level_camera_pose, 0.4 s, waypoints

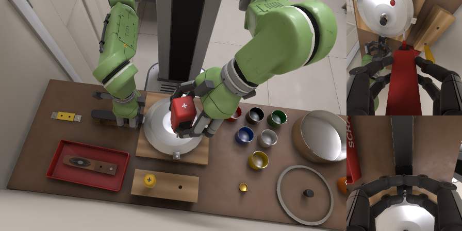R -107 630 253, 0 100 0, 12 0 99, 0, tips 18 -7 130, 18 6 130, -18 10 130, -18 -9 130. L 41 421 165, -48 87 -11, 23 0 -97, 35, tips 19 25 146, 18 -26 146, -18 -26 146, -18 25 146. Base. Camera 695, 4 93 38, 100 -4 0
R473658313500600500512500599000t500500500i500500500m500500500r500500500 L510605291452587489523500403035t500500500i500500500m500500500r500500500 B500500500

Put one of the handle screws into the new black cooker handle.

R473659313t500501499i500499499m500496498r500504498 L510605291452587488523500403021t500475490i499537483m499537483r499464484
